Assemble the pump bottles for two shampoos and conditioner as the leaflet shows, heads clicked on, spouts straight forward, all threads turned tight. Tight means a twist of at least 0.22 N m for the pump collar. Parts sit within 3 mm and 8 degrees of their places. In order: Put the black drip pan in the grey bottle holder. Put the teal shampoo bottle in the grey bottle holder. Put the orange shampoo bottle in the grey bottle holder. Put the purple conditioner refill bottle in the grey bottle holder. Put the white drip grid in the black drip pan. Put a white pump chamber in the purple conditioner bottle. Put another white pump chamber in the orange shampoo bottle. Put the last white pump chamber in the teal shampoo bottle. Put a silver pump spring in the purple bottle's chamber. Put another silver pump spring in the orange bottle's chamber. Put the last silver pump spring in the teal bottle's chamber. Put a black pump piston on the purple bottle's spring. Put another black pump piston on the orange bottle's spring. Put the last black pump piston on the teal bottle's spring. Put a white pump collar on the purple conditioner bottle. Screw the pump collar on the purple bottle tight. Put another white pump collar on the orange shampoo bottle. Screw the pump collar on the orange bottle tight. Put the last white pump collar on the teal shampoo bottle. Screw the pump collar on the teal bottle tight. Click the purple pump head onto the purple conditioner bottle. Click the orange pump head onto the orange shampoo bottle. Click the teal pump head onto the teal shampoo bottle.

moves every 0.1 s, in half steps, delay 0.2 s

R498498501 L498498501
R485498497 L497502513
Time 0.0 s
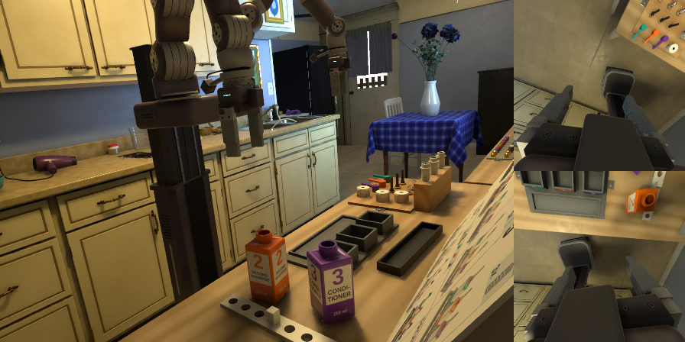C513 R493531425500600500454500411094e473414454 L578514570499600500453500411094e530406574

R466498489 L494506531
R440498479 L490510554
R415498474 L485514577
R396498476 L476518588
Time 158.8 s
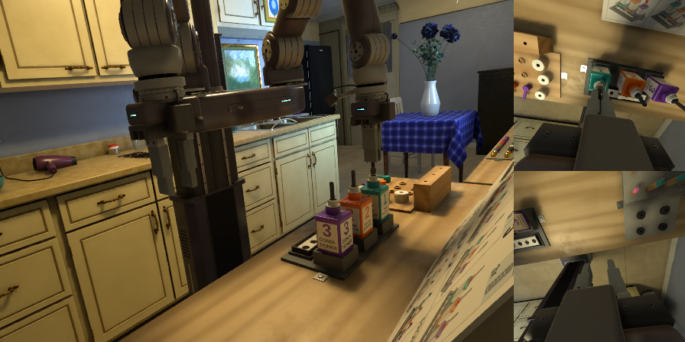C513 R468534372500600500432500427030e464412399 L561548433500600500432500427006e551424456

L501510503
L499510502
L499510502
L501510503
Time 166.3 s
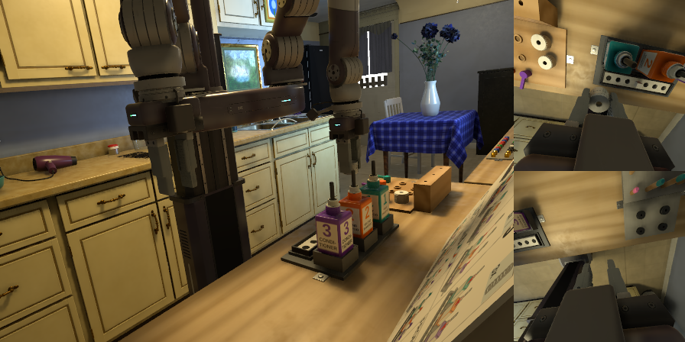C513 R468534372500600500432500427030e465412399 L552554448500600500432500427035e548426454

L459452418
L454454415
L456458413
L457462412
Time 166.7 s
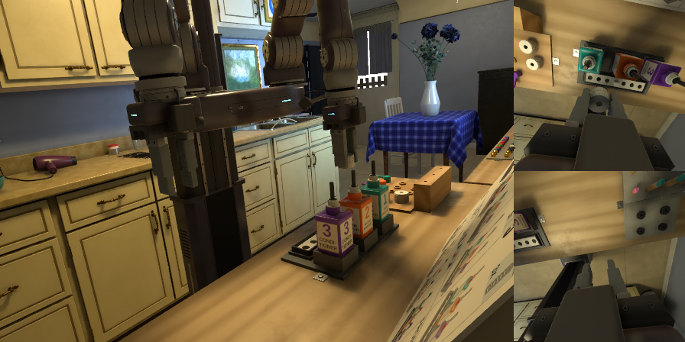C513 R468534373500600500432500427030e464412399 L545545431501600501432501427035e537421454

L456470409
L456480406
L461504419
L471536443
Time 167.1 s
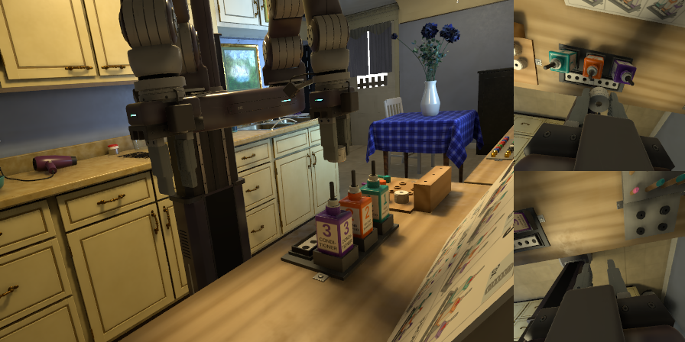C513 R468534373500600500432500427030e465412399 L536538411501600501432502427035e530424450

L484554470
L494552491
L500536500
L502516504
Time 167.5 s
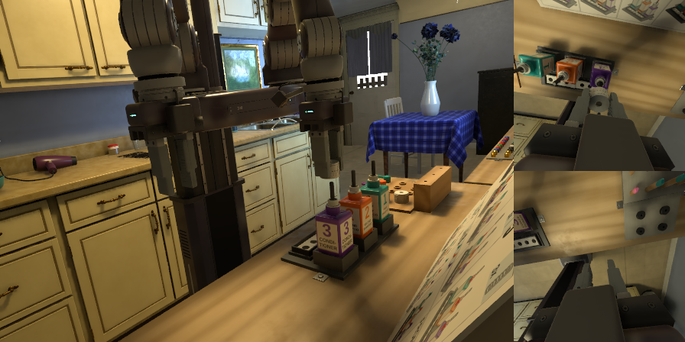C513 R468534372500600500432500427030e465412399 L530547400501600501432501427035e528434443

L501504506499500502500
hold
hold
L501500503
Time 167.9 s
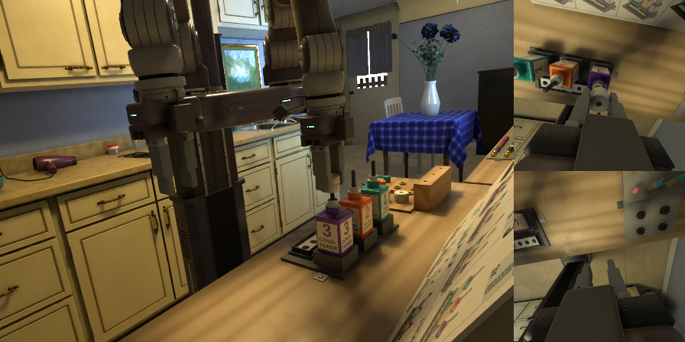C513 R468534373500600500432500427030e465412399 L531549400500600500432500427035e528435442

L502506504
L502508504
L502510504498500499500
L502510504
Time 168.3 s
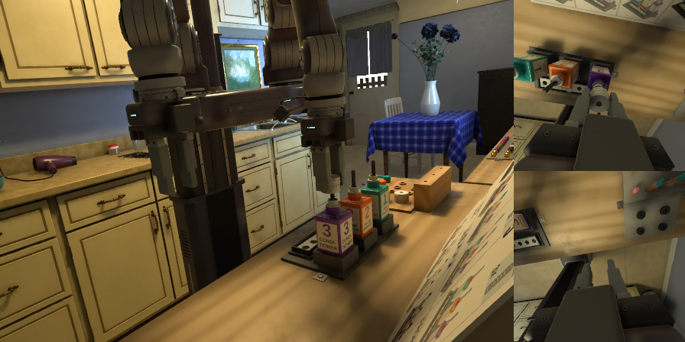C513 R468534373500600500432500427030e465412399 L531551401500600500432500427035e528436442

L501510503
L501508503
L501510503
L501510503
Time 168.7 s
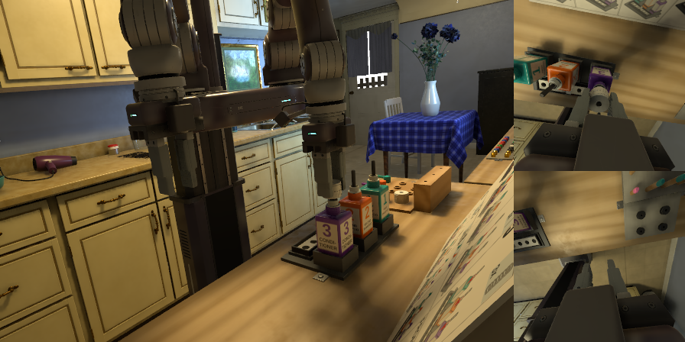C513 R468534373500600500432500427030e465412399 L531553401501600500432500427035e528438441

L501510503
L499508502
L499508502
L501510503
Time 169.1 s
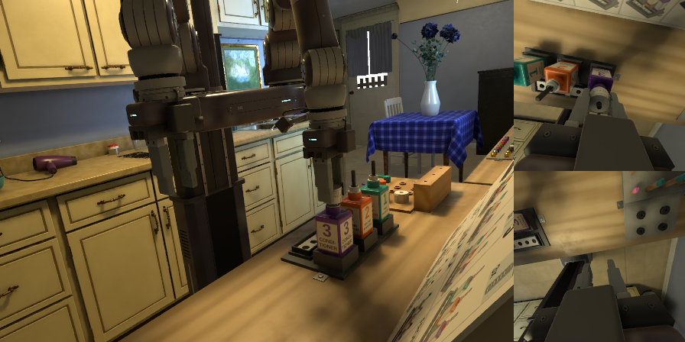C513 R468534372500600500432500427030e465412399 L531555401501600500432500427035e528440440

L501510503
L501508503
hold
L501498503
